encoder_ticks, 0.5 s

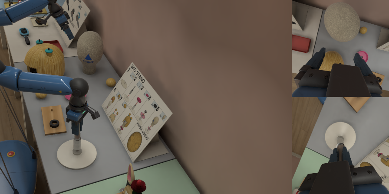R joints 13 7 85 0 -92 -162, 465 -303 902, -1 0 -100, 51 86 0, 17. L joints 18 -11 123 0 -88 0, 432 334 1032, 40 14 -91, 32 -95 0, 94. Torso joints 845. Base. Camera 424 -1249 1826, 25 76 -60, 97 -20 15
2193,2124,3016,2048,997,202,17,2257,1928,3452,2045,1047,2048,94,845,0,0,2048

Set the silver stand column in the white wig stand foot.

2192,2125,2992,2048,1021,202,0,2257,1928,3453,2045,1047,2047,94,845,0,0,2048
